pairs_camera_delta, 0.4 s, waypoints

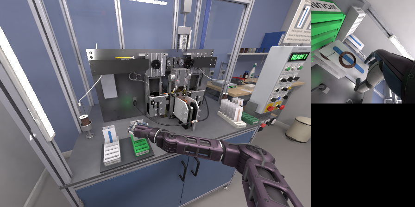R -91 104 554, -34 -43 84, -94 16 -30, 31, tips 12 10 94, 12 69 95, 5 38 53, -8 35 48, -18 35 43. Base. Head -20 26. Camera 496, 0 -90 -44

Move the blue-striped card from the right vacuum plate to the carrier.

position x=+2 y=+7 z=+4 rotation rx=-0.1 ry=-0.2 rz=+0.5 grip=-15 thumb thumb_x=+0 thumb_y=+4 thumb_z=+0 index index_x=+0 index_y=-4 index_z=+0 middle middle_x=+0 middle_y=+0 middle_z=+0 ring ring_x=+0 ring_y=-1 ring_z=+1 little little_x=+0 little_y=+0 little_z=+0 | base forward=+0 left=+0 turn_left=+0.0
